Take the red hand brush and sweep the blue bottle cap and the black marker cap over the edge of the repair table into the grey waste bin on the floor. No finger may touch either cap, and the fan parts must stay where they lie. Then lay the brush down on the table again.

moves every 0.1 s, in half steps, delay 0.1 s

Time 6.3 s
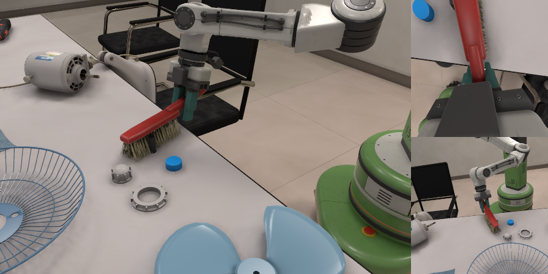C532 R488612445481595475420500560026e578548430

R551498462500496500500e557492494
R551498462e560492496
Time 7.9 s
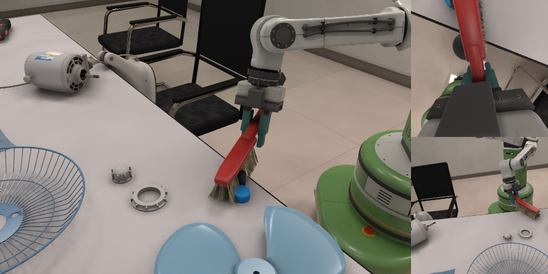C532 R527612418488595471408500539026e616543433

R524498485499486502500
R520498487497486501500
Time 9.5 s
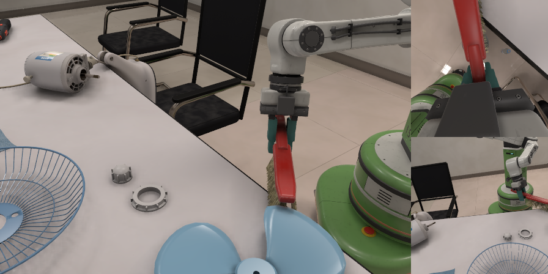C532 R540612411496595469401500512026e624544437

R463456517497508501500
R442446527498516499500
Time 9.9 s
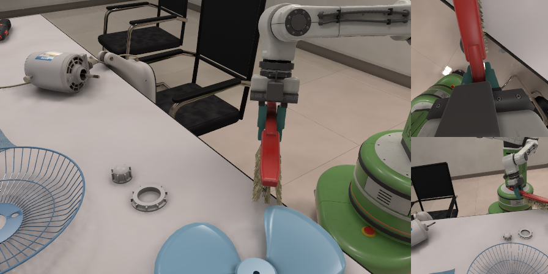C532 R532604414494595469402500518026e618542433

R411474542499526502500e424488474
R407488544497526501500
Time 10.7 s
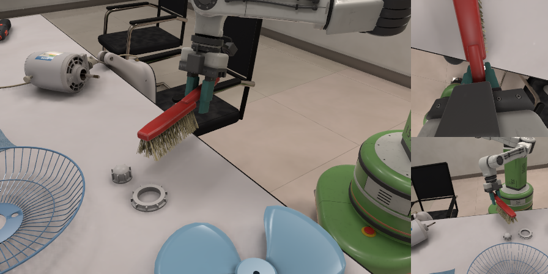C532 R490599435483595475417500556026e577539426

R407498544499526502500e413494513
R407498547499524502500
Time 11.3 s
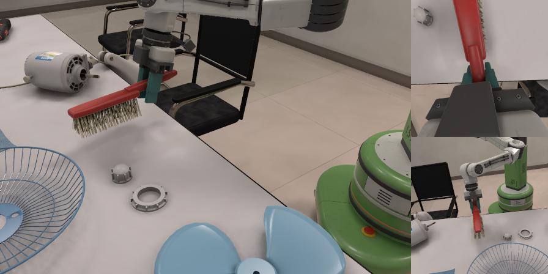C532 R460601450477595481437500578026e549540434

R450554525499510502500e456522531
R470542514e474520521
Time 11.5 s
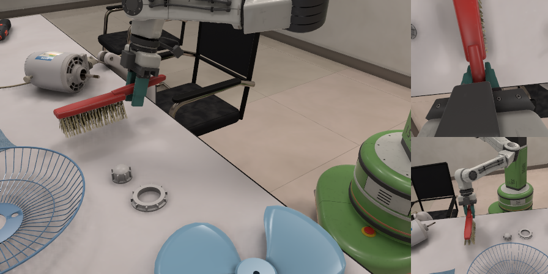C532 R453607454476595482442500581026e544542438

R487524506e488512511
R496508499
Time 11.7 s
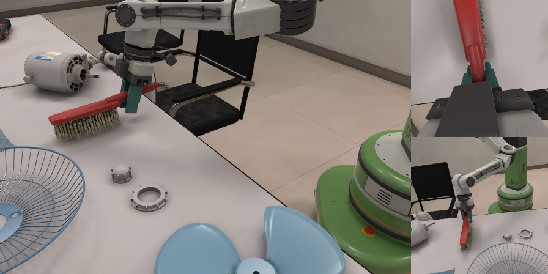C532 R450611455476595482442500582026e542543439

hold
hold
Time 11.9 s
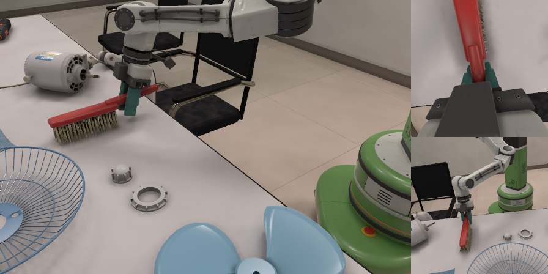C532 R450612455475595482442500582026e542543439

hold
R500500500500500500514
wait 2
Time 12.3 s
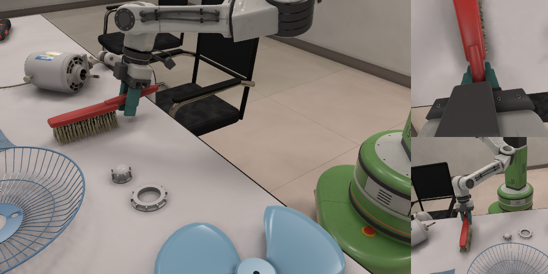C532 R450612455475595482442500582026e542543439

hold
hold
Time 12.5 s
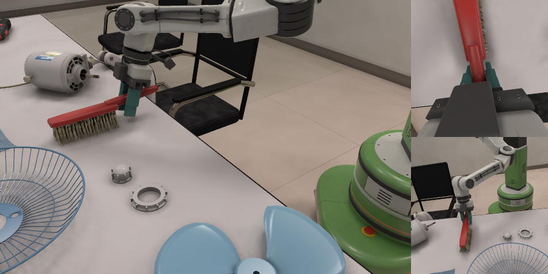C532 R450612455475595482442500582033e542543439

hold
R505484503500500500540
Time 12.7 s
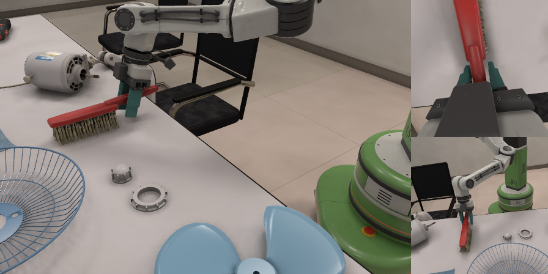C532 R450612455475595482442500582040e542543439

R510456507500500500540
R517430511500500500540
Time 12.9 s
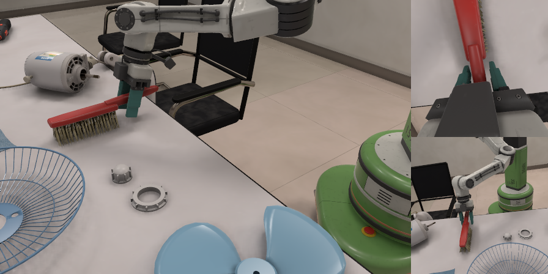C532 R450611455475595482442500582049e542543439

R525414516500500500536e512458477
R535410523e516452475
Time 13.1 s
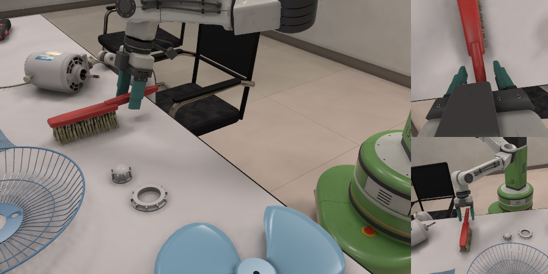C532 R453601457475595482442500582072e544537436

R544412531
R546426532
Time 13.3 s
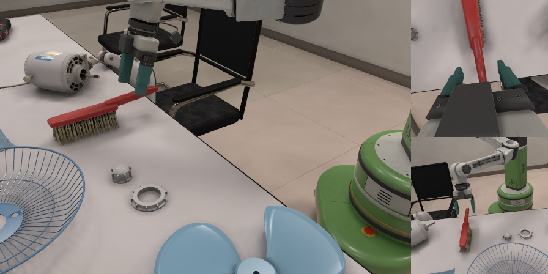C532 R455594459475595482442500582085e545535434

R543444530
R527466520
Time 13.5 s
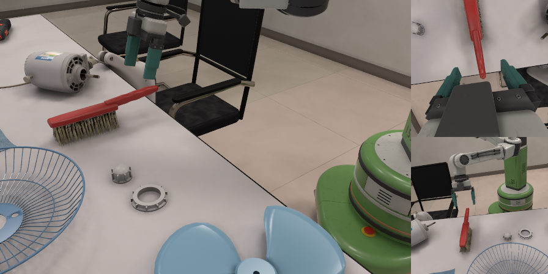C532 R462584463474595482442500582094e549530432

R512486510
hold
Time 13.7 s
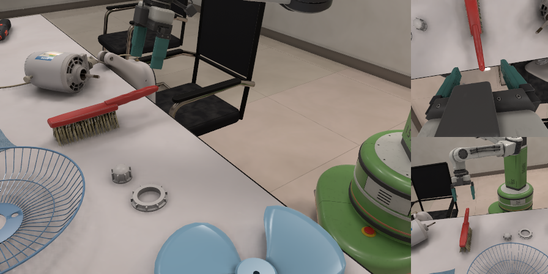C532 R464581465474595482442500582094e549530431

hold
hold
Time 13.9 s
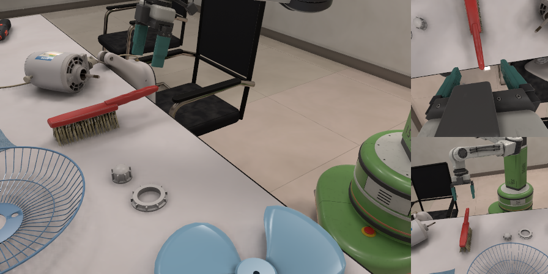C532 R464581465475595482442500582094e549530431

hold
hold
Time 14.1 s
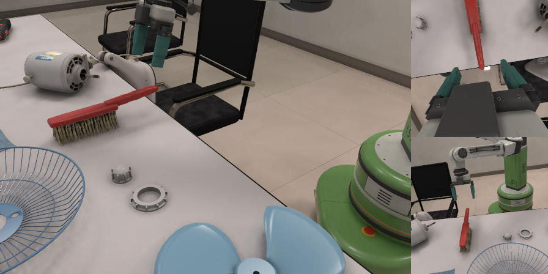C532 R464581465475595482442500582094e549530431

hold
hold
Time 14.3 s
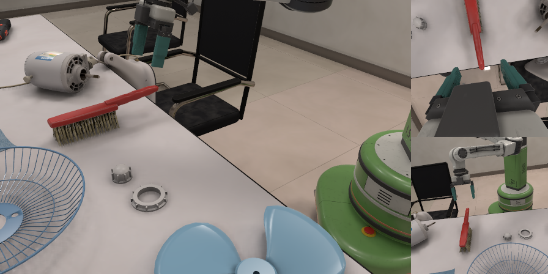C532 R464581465475595482442500582094e549530431

hold
hold
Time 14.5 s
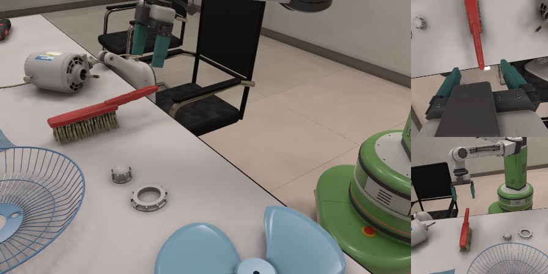C532 R464581465475595482442500582094e549530431

done
